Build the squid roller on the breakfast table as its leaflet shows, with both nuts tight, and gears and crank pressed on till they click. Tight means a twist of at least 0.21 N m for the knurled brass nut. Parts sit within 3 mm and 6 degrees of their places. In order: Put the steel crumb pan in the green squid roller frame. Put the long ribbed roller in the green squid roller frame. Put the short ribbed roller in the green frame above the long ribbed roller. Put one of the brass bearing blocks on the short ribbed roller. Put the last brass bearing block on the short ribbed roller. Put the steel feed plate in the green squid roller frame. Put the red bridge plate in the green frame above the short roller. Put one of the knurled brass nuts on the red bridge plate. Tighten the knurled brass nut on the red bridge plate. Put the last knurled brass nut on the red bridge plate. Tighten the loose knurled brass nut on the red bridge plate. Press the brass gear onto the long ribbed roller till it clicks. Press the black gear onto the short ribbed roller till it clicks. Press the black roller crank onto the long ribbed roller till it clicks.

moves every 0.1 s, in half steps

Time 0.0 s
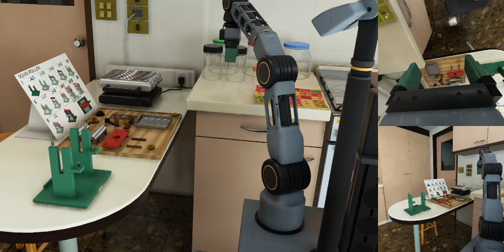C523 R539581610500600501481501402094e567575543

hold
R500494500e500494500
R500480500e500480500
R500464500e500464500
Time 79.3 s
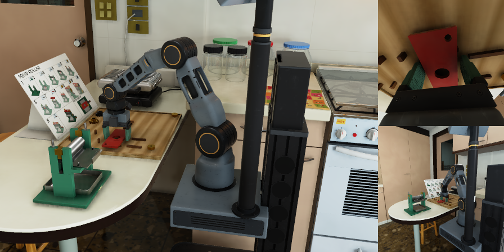C523 R430666617500600500599500485078e493570582

hold
hold
R500500500500500500460
R500500500500500500460
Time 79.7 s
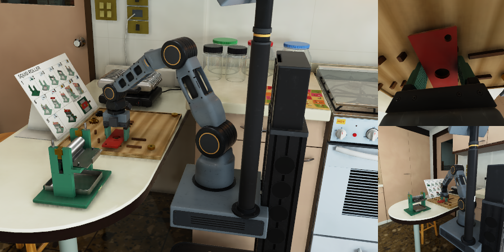C523 R430666617500600500599500485064e492570582

R500500500500500500490
R500500500500500500490
R500500500500500500490
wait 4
R500478500
R498454499
R498428493
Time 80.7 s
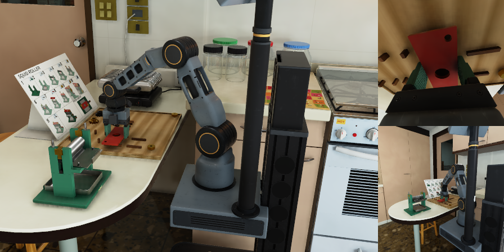C523 R430662617500600500599500485064e494569581

R495412484
R492404467
R489406452
R485410441
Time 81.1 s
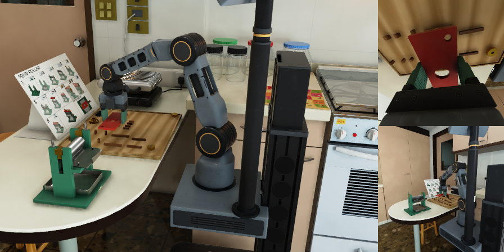C523 R429646612500600500599500485064e501565575

R484414435
R483422427
R482428421
R479438414
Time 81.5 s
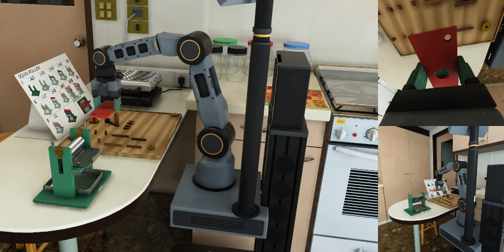C523 R426626596500600500599500485064e505563570

R476446409
R476454402
R476464402
R474476398
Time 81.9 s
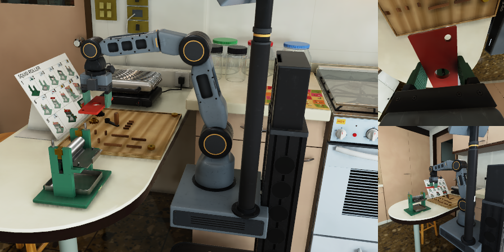C523 R421616576500600500599500485064e505563566

R474484395
R475486394498502499500
R475488396
R474490395
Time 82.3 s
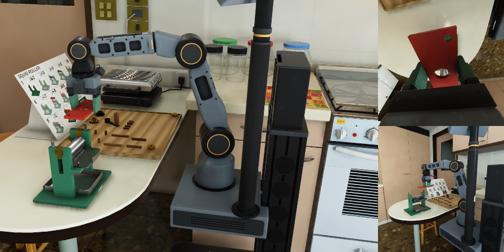C523 R417614557500600500599500484064e501564561

R474492395
R476502402
R480516417
R487530448
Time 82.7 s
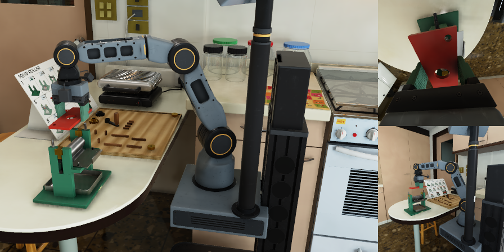C523 R412614533501600500599499484064e494568555

R494536478
R498526496
hold
hold
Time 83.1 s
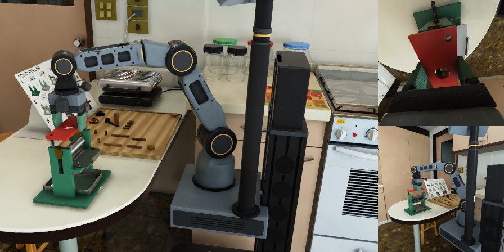C523 R411619530500600499599500484064e493568554

R502498501
hold
R502502501
R503508502500500503500
R502510501
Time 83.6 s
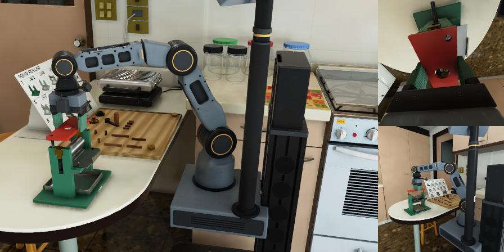C523 R412620531500600500599500484064e493568554

R503510500
R500510500
R500510500
R500510500
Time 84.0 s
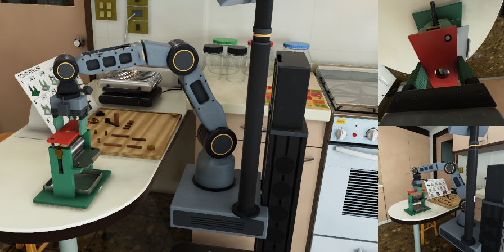C523 R412622531499600500599501484064e494568554

R500512500
R500510500
R500510500
R502510501
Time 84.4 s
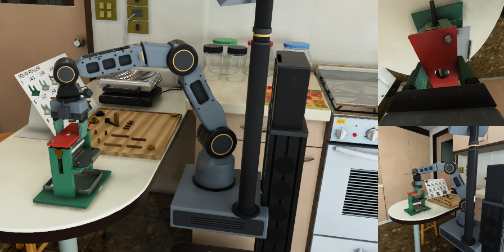C523 R412625530499600500599501484064e493568554

R502510501
R500508500
hold
R500500500
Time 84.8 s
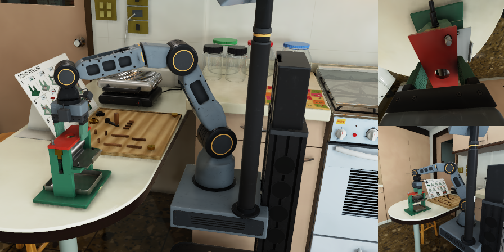C523 R412627530499600500599501484064e493568554

hold
hold
R500502500500500500514
R500502500500500500512
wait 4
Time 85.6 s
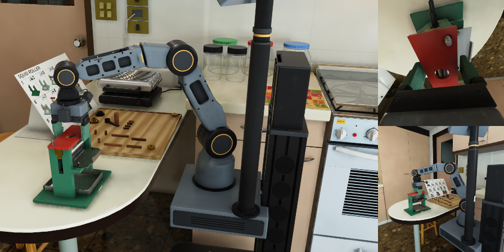C523 R412627530499600500599501484076e493568554

hold
hold
R500476500
R502452501
R507426508500498500500
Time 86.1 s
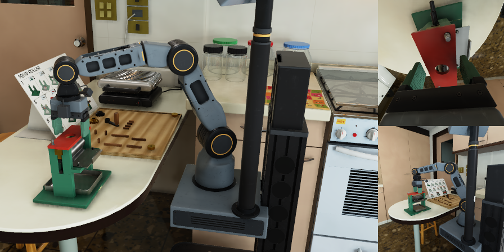C523 R412624530499600500599501484076e494568554

R516418519500494500468
R538436546500486500500
R560468570500478500500
R570498583500474500500
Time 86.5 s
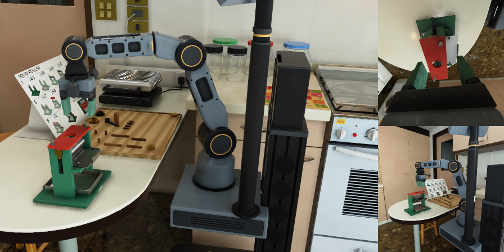C523 R419610539499600500600501494062e502564558

R572518584500472500500
R569538582501474498500
R565552577501476498500
R561564571501476498500
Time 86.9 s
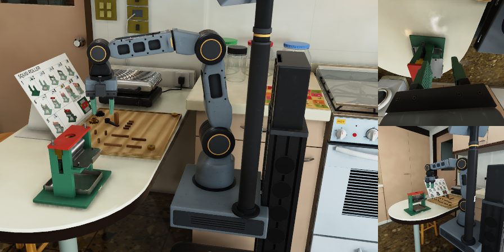C523 R431615555499600499599501510044e518561562

R560568570500476500500
R558568569500478500500
R558568569500478500500
R557568568503478500500
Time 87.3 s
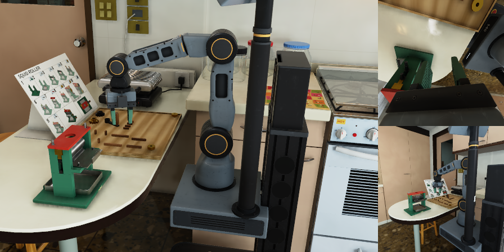C523 R444629570499600499596501527044e527560563

R558568569503478500500
R559568567501478498500
R558566569500478500500
R555564567500480500500
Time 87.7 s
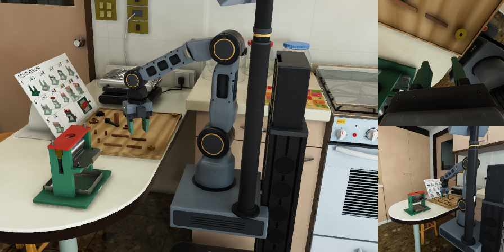C523 R457645586500600499590501544044e530561561

R550560560502482501500
R541548549503484500500
R529534534503488500500
R516518519
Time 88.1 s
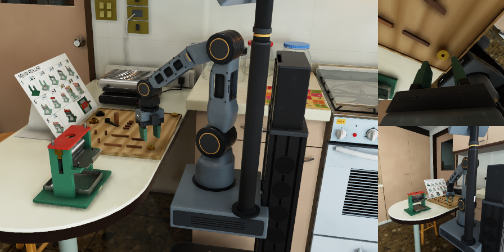C523 R466655597499600500584501554044e528560561

hold
hold
R500500500500500500500
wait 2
R497514500
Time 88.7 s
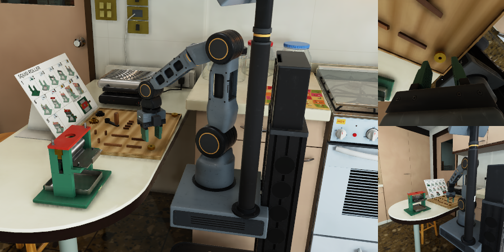C523 R467656597499600500584501555044e528560562

R497528498
R497536498
R500534497501500498500
R501532498
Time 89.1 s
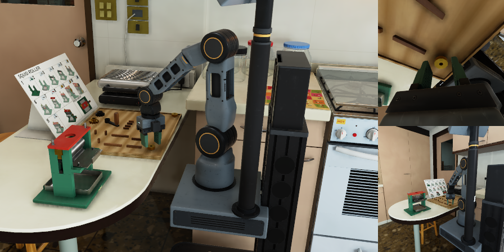C523 R466663597500600500584500555044e524560564

R500526500
R500516500
hold
hold
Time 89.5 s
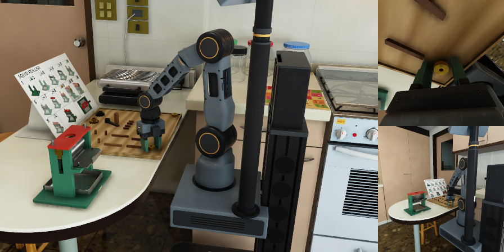C523 R466667597500600500584500555044e521561566

R500500500500500500460
R500500500500500500460
R500500500500500500460
hold
R500500500500500500460
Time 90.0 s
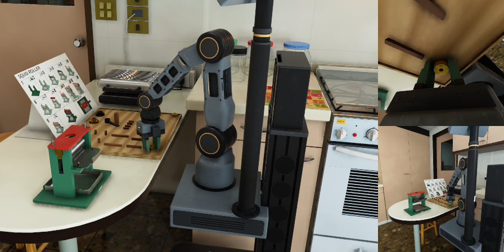C523 R466667597500600500584500555030e521561566

hold
hold
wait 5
R500476500
R498452499500498500500
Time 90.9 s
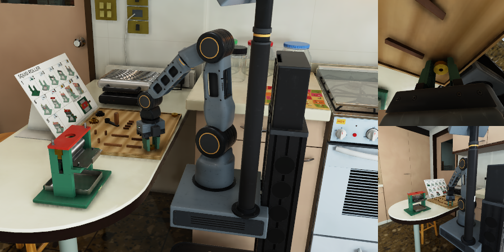C523 R466665597500600500584500555029e522560565

R490428483500492500500
R482422461500484500500
R471426436500474500500
R461440416498468499500
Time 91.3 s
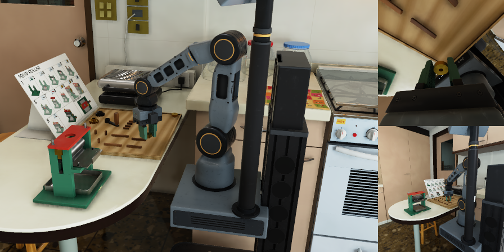C523 R463650589500600501577499563029e532561560

R457448407498464499500
R454448405497462500500
R455448406497462500500
R454450405497464500500
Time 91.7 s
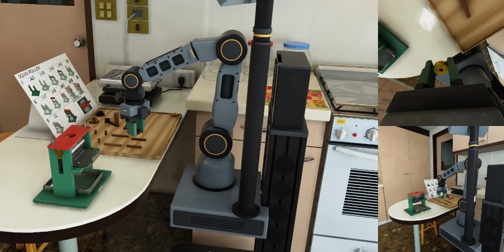C523 R455640572500600501561499579029e533561562

R451450405499464502500
R448450406500464500500
R443454409498466499500
R436456409498468499500
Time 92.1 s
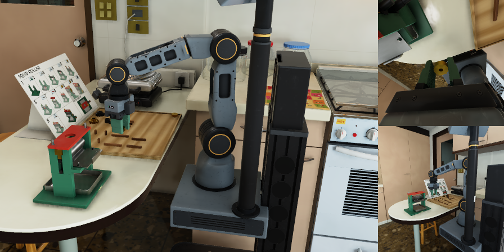C523 R444628550500600501536499593029e525560563

R431460415497470500500
R427460415499470502500
R423464419500472500500
R419468421500474500500
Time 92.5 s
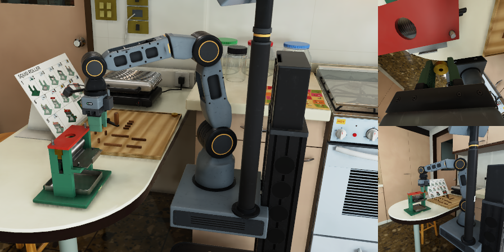C523 R431621534500600501518499598029e510562558

R415470426497478500500
R413472429497480500500
R412478434499480502500
R416488439500482500500
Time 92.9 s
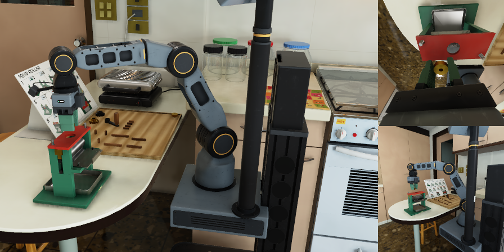C523 R412614517500600500500500600029e490570549

R440510457500488500500
R465530476499494502500
R486524492
hold
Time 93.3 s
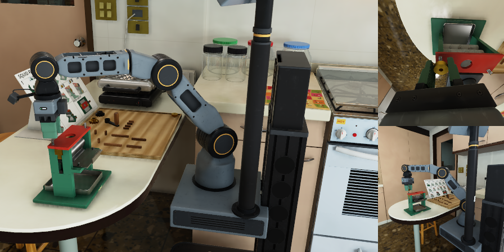C523 R404617511500600500494500600029e481577544

R498502499500500500500
R500500500
hold
R499504502
R500508500
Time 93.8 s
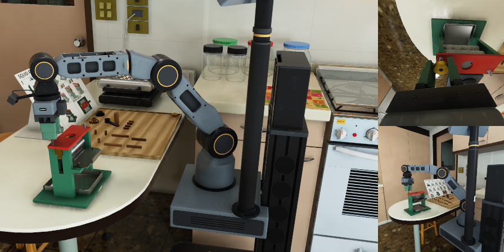C523 R403617511500600500494500600029e481577544

R500512500
R500512500
R500510500
R500510500
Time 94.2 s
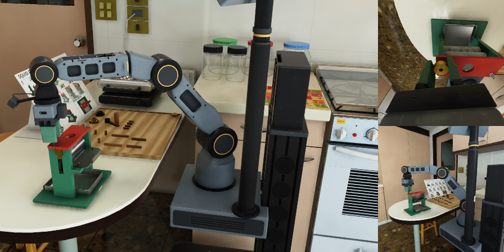C523 R403620511500600500494500600029e481577544

R500510500
R500510500
R502506501
hold
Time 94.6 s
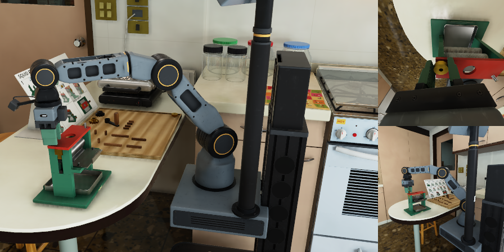C523 R403622511500600500494500600029e481577544

hold
R500502500500542500500
R500502500500586500500
R500502500500608500500
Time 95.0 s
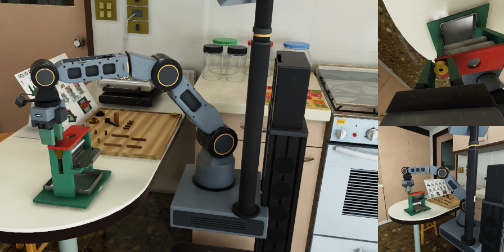C523 R403622511500600500533500595029e481577544

R500502500500608500500
R500502500500608500500
R500502500500608500500
R500502500500610500500
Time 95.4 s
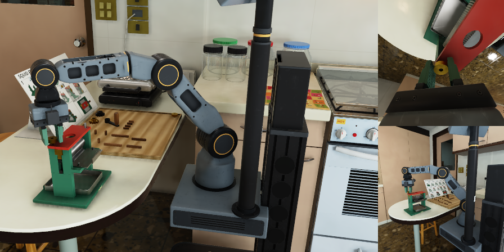C523 R403622511500600500590500544029e481577544

R500502500501610498500
R500502500501608498500
R498502499500608500500
R498502499500608500500
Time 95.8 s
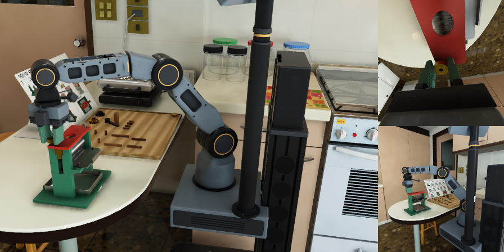C523 R404622511500600499594500467029e481577544

R498502499501610498500
R498502499501608498500
R498502499500608500500
R497502500500610500500
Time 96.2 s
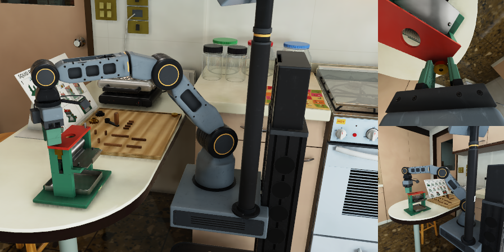C523 R404622511500600500552500415029e481577544

R497502500500608500500
R497502500502610501500
R497502500502608501500
R497502500502608501500
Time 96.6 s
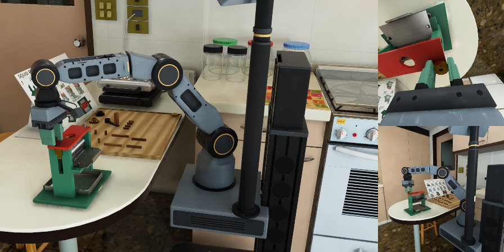C523 R404622511500600500467500406029e481577544

R497502500500608500500
R497502500500608500500
R499502502503610500500
R499502502503610500500
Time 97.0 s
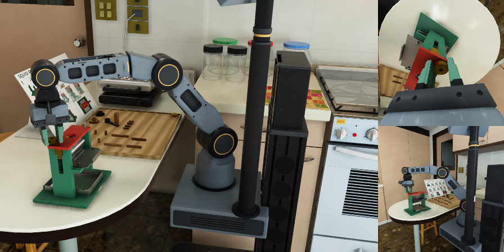C523 R404622511500600500410500457029e481577544

R499502502501608498500
R499502502500606500500
R499502502500608500500
R499502502501608498500
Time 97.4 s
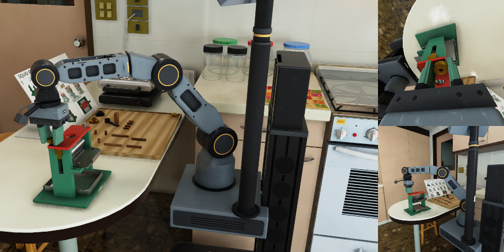C523 R403622511500600500403500523029e481577544

R499502502503602500500
R499502502501566498500
R499502502500526500500
hold
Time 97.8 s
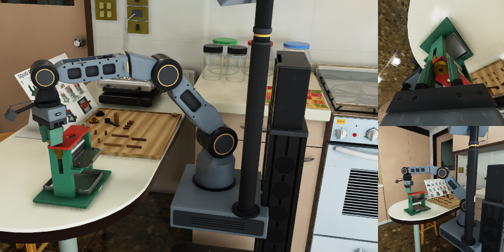C523 R403622511500600500425500567029e481577544

hold
R499502502500498500515
R499502502500498500508
hold
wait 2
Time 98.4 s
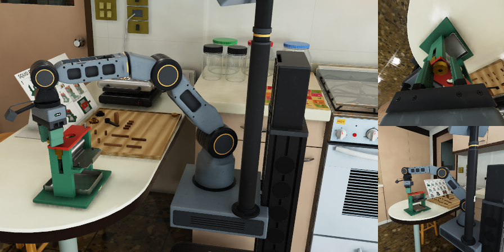C523 R403622511500600500425500566037e481577544

hold
R500500500500492500500
R500500500500456500500
R500500500500416500500
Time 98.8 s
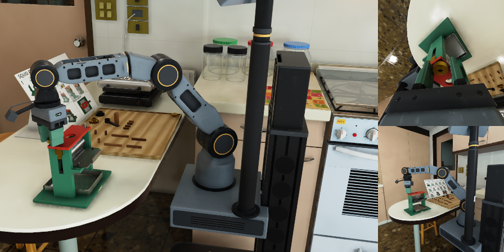C523 R403622511500600500418500557037e481577544

R500500500500396500500
R500500500500394500500
R500500500500392500500
R500498500498390499500
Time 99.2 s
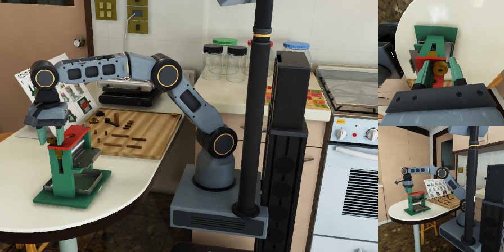C523 R403622511500600501401500483037e481577544

R500498500498392499500
R500500500498392499500
R500500500499392502500
R500500500499394502500
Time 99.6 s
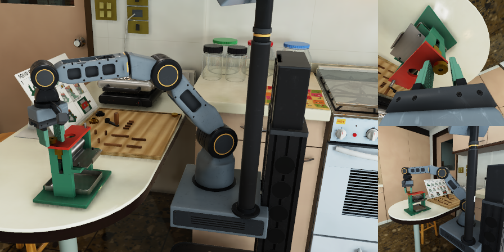C523 R403622511500600500442500418037e481577544

R502500501500392500500
R500500500500390500500
R500500500500392500500
R500500500498390499500
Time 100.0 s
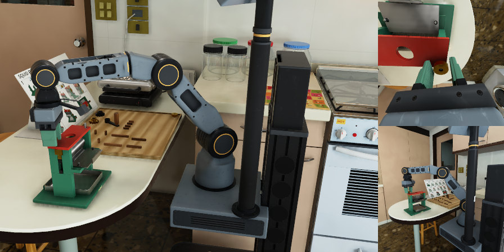C523 R403622511499600500506500400037e481577544

R500500500498390499500
R500500500500392500500
R500500500500394500500
R500500500500392500500
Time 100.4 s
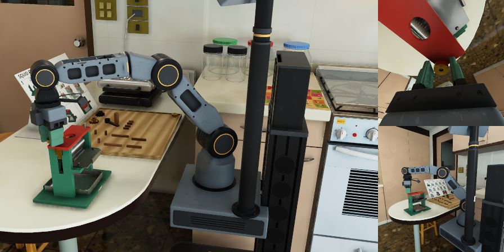C523 R403622511500600500581500442037e481577544

R500500500500390500500
R502500501500392500500
R500500500498394499500
R500500500498392499500
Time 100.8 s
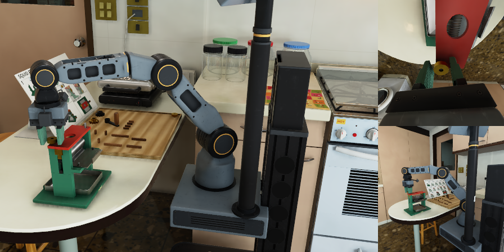C523 R403622511500600500599500516037e481577544

R500500500499392502500
R502500501499392502500
R500500500500390500500
R499500502500400500500
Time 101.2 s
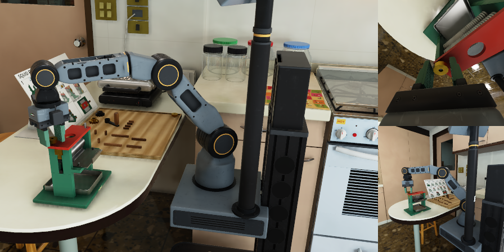C523 R403622511500600500558500581037e481577544

R500500500500436500500
R500498500500476500500
R500500500
R500500500500500500484
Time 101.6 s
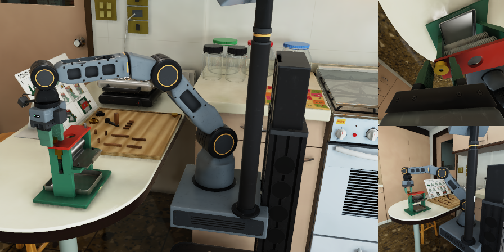C523 R403622511500600500532499595037e481577544

hold
R500500500
hold
hold
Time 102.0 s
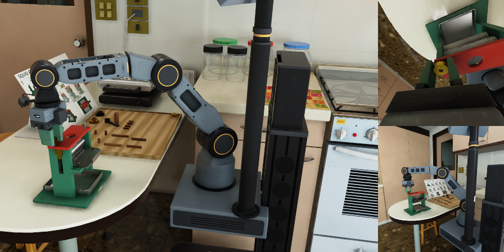C523 R403622511500600500532500595028e481577544

hold
R500500500500508500500
R500500500500544500500
R500500500500582500500
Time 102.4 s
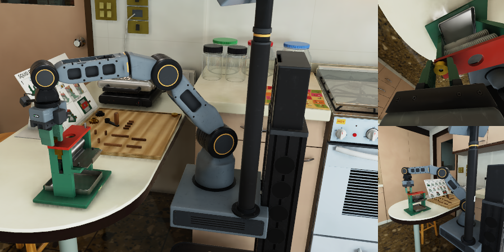C523 R403622511500600500544500590027e481577544

R500500500500604500500
R500500500500608500500
R500500500500608500500
R500500500500608500500
